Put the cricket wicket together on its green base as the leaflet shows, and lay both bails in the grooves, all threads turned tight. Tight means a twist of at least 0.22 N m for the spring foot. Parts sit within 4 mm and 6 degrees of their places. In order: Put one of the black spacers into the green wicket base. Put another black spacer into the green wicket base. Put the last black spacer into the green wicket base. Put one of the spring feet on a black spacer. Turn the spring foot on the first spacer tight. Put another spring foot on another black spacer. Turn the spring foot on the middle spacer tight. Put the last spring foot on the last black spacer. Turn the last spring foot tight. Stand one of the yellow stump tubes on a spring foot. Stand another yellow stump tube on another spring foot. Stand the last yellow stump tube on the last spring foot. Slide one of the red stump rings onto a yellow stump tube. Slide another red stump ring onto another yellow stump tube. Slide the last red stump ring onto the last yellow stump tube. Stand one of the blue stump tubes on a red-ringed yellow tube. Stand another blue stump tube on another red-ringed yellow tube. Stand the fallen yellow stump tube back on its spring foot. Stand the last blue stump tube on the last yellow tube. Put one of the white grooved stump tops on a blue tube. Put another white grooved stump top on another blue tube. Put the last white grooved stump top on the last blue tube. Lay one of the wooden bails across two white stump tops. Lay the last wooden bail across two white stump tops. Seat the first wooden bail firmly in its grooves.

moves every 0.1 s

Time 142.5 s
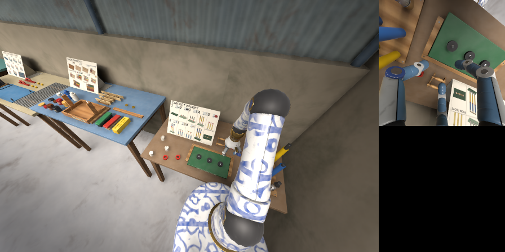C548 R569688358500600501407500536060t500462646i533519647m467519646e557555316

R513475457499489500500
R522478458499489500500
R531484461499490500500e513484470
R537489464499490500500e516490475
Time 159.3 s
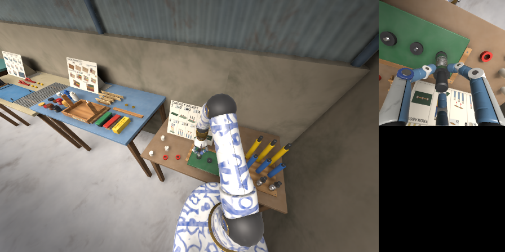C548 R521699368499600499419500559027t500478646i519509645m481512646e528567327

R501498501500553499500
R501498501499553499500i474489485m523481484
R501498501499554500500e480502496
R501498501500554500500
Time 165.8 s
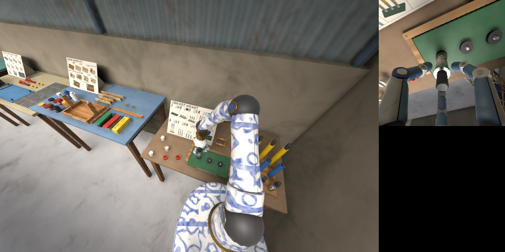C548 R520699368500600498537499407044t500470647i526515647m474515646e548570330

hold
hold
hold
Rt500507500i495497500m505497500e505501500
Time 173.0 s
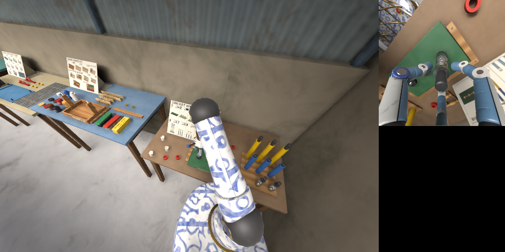C548 R521700368499600499494501600044t500470646i526515647m474515646e515569325

R500499500500444501500
R500500500500444501500
R500500499500445501500e516498503
R500499500500445501500
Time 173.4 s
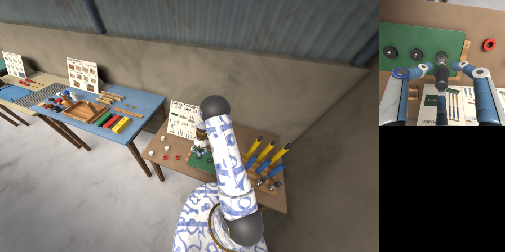C548 R521700368499600498422501563044t500470646i526515647m474515646e523567326

R500500500501443501500
R501500500501444501500
R500500500500444500500
R500499500500444500500
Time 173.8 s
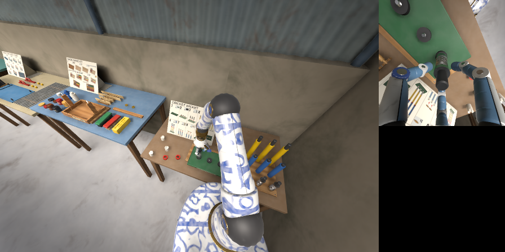C548 R521700368500600498401500485044t500470646i526515647m474515646e531567328

R500500500500445501500
R500500499500444501500
R500500500500444501500e516502503
R500500500500444501500
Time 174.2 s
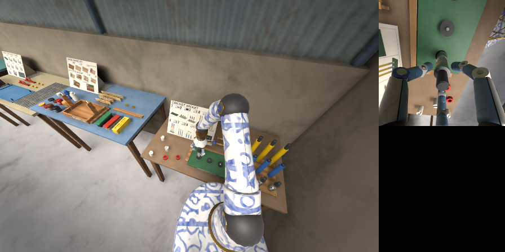C548 R521700368500600498444498417044t500470646i526515647m474515646e538568329

R500500500500444501500
R501500500500444501500
R501500500500444501500
R500500500501449501500
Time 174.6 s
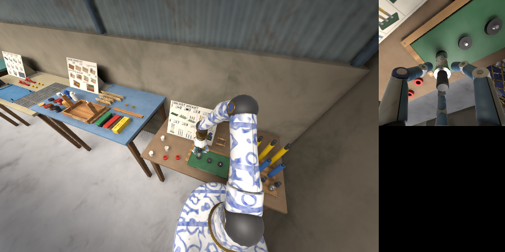C548 R520700368500600498523498403044t500470646i526515647m474515646e547570330

R500500499501468501500
R500500499500488500500
R500500500500498500500
hold
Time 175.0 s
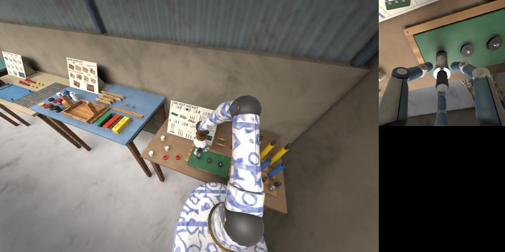C548 R520700368500600499542499409044t500470646i526515647m474515646e550571331

Rt500502500i498499500m502499500
R500499500500501500500t500504500i496498500m504498500
R500499500500502500500t500504500i496498500
Rt500504500i496498500m504498500
R500500500500501500500t500504500i496498500m504498500
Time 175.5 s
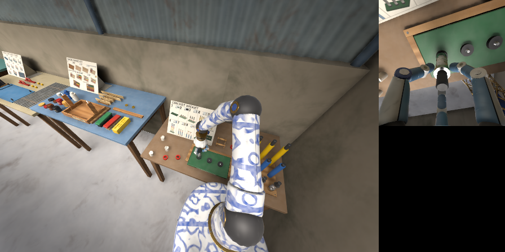C548 R520700368499600499540499408035t500475646i522513647m478513646e550570331

R500500500500501500500t500504500i496498500m504498500
R500500500500505500500t500504500i496498500m504498500
R500500500500523500500t500504499i494497498m505497498
R500500500500543500500t500512494i484491491m516490491
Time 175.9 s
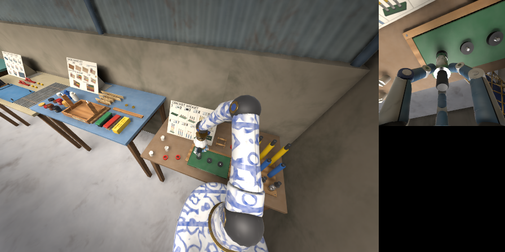C548 R520700368499600499526499404031t500477647i521511647m480513647e548570330

R500500500500553499500t500520490i474486484m525484484
R500500500500555499500t500521489i472486482m526483483
R500499500500555499500i473487483
R500499500499554500500
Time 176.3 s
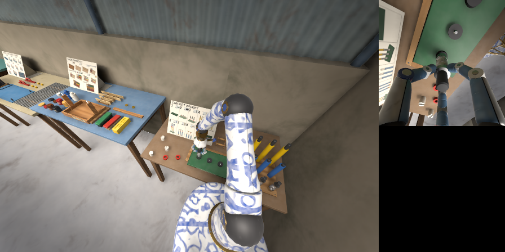C548 R521700368499600499450499413027t500479646i520510646m481512646e541568330

R499499500499555500500
R499499500500555499500
R499499500500554499500
R499499500500554499500
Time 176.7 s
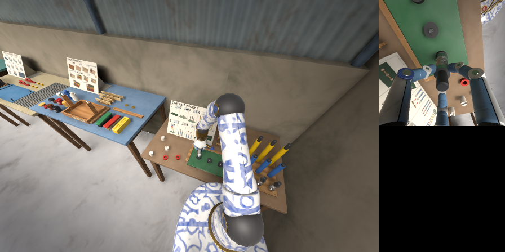C548 R521700368499600499403499476027t500479646i520509646m482512646e534567328

R499499500499554499500i472489483m524483484
R499499500499554499500e479500496
R499499500500555500500
R499499501500554500500
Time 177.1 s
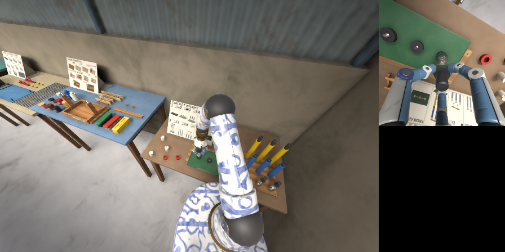C548 R521700368499600499416500554027t500479646i519510646m481511646e526567327

R500499501499554499500
R499499501499554499500
R499499501500554499500
R500499500500554500500e479503495
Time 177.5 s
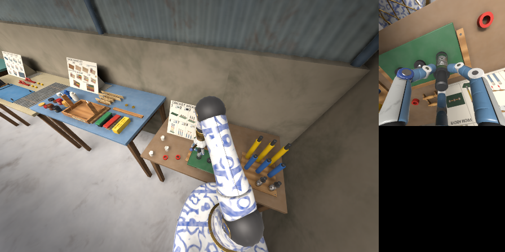C548 R521700368500600499480501598027t500478646i519510646m481511646e518568326

R500499500499554500500
R500499500499554499500
R500499500499555499500
R500499500500554499500
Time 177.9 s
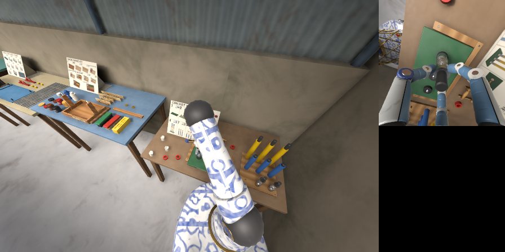C548 R521700368500600498556502583027t500479646i519510646m481511646e510571324

R500499500500554499500
R500499500500554500500i473489484
R500499500499554500500
R500499500499555500500
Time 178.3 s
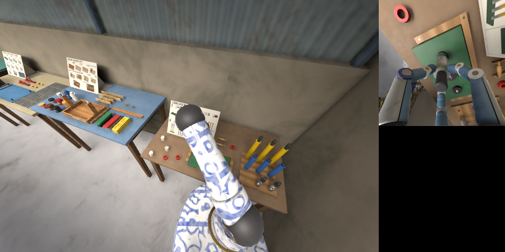C549 R521700368499600498598501517027t500479646i518510645m480511646e503574322

R500499500499555499500e479511493
R500499499499555499500
R500499499499554499500
R500499499500551499500
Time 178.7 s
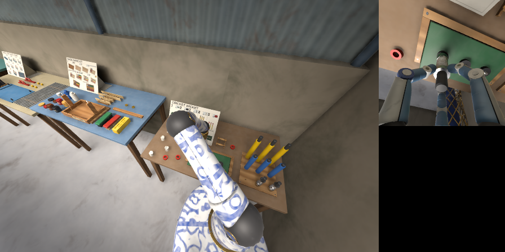C549 R522700368499600498581500441027t500479646i519510646m481512646e495578320

R500499500500532499500
R500499500500513500500m524481483
R500499500
Ri471492484m523479483
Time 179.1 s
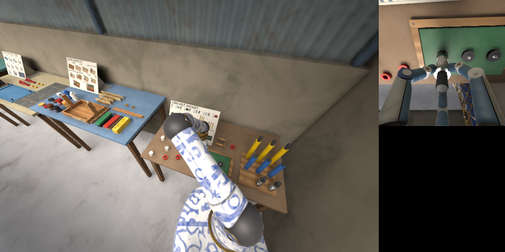C549 R522700368499600499561499421027t500479646i520509646m482513646e493579319

R500499500500502500500
R500499500500514500500
R500499500499525500500i470493484m522478483
R500499500499520500500e492506497
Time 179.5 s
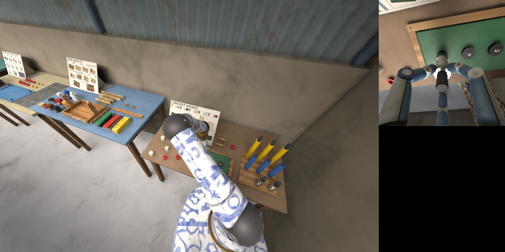C548 R522700368499600499546499411027t500479646i520508646m482514646e492580319

hold
Ri469495484m521475483
hold
Rt500515493i476493489m519483488
R499498499t500505498i491499497m506493497
Rt500499500i500501500m499500500
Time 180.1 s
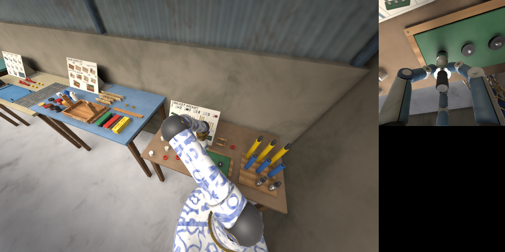C549 R522700368499600498540499408028t500479646i521507646m483515646e491581318

R500498500t500499500i500501500m498500500
R500498500t500499500i500501500m498500500
Rt500498500i500502500m498501500
Rt500494500i504504500m495502500
